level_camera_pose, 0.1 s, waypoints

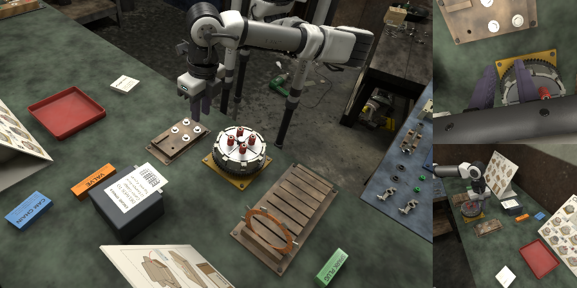R -6 476 532, 0 100 0, 65 0 76, 26. Base. Camera 610, 5 74 67, 100 -7 0
R499619383500600500565500576026 B500500500

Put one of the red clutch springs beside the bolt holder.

R511619375500600500564500577026
